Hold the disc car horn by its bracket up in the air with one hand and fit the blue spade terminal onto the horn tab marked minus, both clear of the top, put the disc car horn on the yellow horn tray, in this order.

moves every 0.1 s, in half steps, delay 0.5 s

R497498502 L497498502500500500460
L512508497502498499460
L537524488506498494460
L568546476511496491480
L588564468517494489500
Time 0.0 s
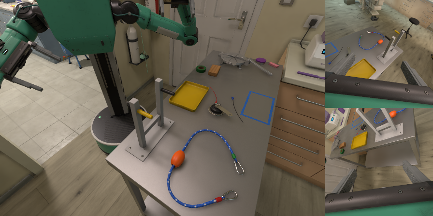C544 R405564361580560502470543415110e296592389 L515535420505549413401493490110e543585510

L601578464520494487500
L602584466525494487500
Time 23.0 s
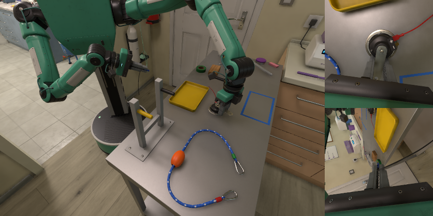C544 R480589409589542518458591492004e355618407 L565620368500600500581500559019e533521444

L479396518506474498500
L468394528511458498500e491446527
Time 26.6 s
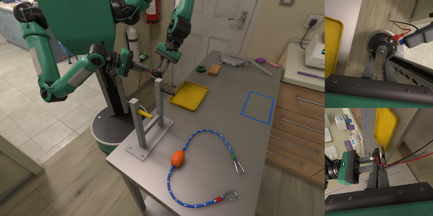C544 R481589409589542518459591492004e355618407 L495597417459591492416465541019e530485489

R502502503
R503502505
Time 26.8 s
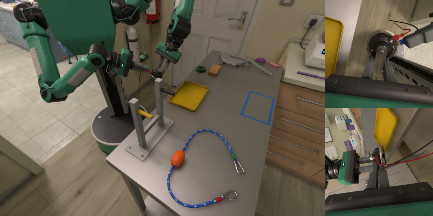C544 R480589409589542518459591492004e355618407 L495597417459591492416465541019e530485489

R505502504
R509504504501498497500
R512506504502498496500
R516508506502498496500
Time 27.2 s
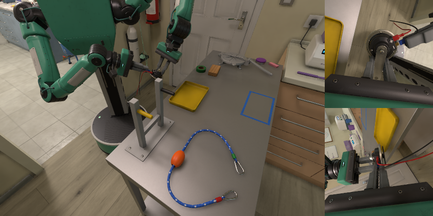C544 R481589410589542518458591492004e355618407 L495597417459591492416465541019e530485489

R519510507502498496500
R520512509502496496500
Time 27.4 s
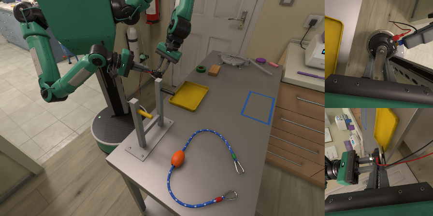C544 R481590410589542518459591492004e356618407 L495597417459591492416466541019e530484489

R523512509
R525512510502498499500
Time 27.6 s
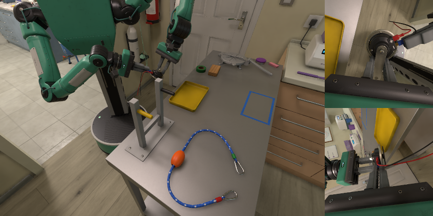C544 R482590410589541519460591492004e356618407 L496597417459591492415466541019e530484489

R523512509502498499500
hold
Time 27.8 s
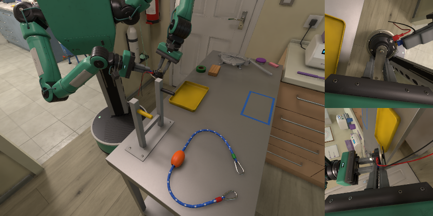C544 R483591410589540520461592492004e356619408 L496598417460591492415466540019e530484489

hold
hold
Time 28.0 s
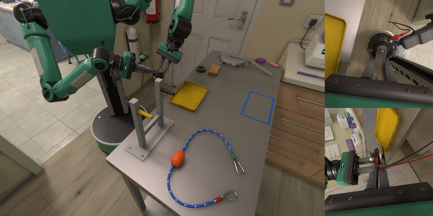C544 R484591410590539521462592492004e356619409 L497598417461592492414467539019e530484489

R504502507499500503500
R494496506
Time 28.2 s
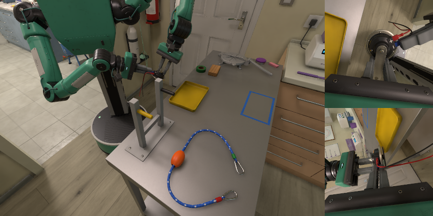C544 R485592410590538521462592493004e357619409 L497598417461592492414467539019e530484489

R488492503498502504500
R485490502 L488494500
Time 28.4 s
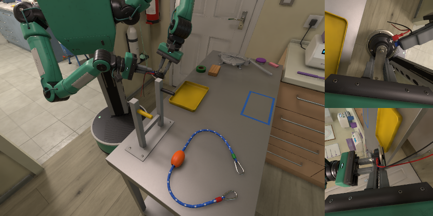C544 R485592410590538521463592493004e357619409 L497598417461592492414467539019e529483488

R484490501499502503500
R486492500
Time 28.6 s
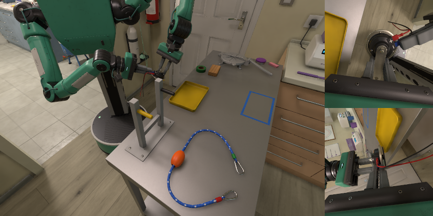C544 R485592410590538521463592493004e357619409 L497598417461592492414467539019e529483488

R487492499
hold
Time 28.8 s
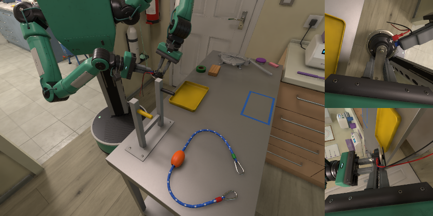C544 R483591410590539520461592493004e356619409 L496597417460591492415466540019e530484489

hold
hold
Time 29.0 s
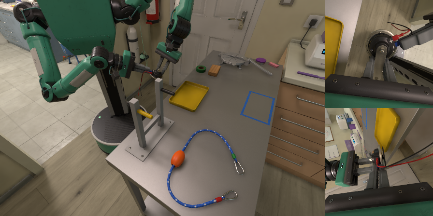C544 R482591410589541519460591492004e356619408 L495597417459591492416465541019e530484489

R497496499
R501496502500500500512
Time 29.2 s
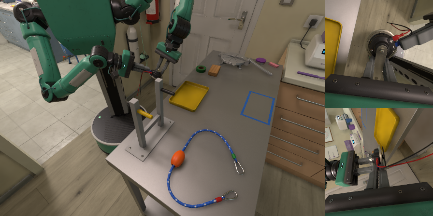C544 R482590410589541519459591492004e356618408 L494597417458590492416465542019e531485489

R501496502
hold
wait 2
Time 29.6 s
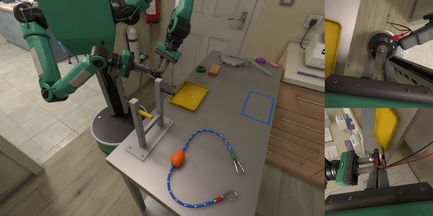C544 R482590410589541519459591492004e356618408 L494597417458590492416465542019e531485489

R492496503
R481492503499500498509
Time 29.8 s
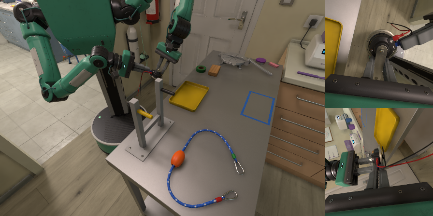C544 R482590410589541519459591492012e356618408 L495597417458591492416465542019e531485489

R458482505
R438470506500500500535 L502492499499500498500
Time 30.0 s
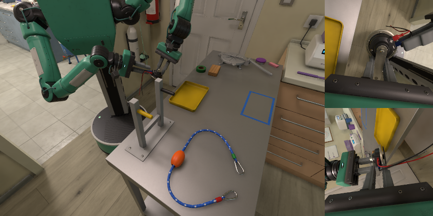C544 R482590410589541519459591492016e356618408 L495597417459591492416465541019e530485489

R416460501 L526472488502504485500
R404454497500500500514 L555454475505510471500e470468483
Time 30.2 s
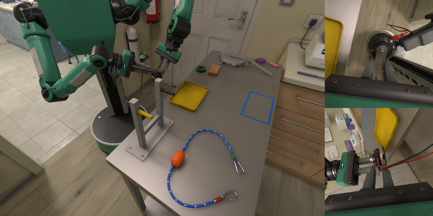C544 R482590410589541519459591492016e356618408 L495597417459591492416465541019e530485489

R400454492 L572454461504512462500e484484482
R411458490 L582470457505512459500e500506478
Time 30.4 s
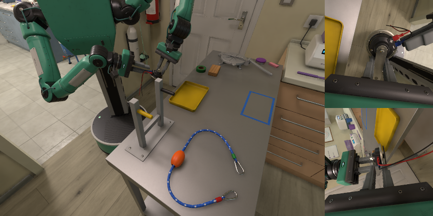C544 R481590410589541519460591492016e355618408 L495597417459591492416465541019e530485489

R438470492 L587494459505512459500e512520466
R459480495 L582510462502512463500e518530460
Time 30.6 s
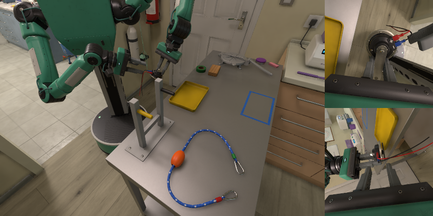C544 R475587410589541519460591492046e351619407 L495597417459591492416466541019e530484489

R479488497 L550510475501508476500e513522473
L518502491
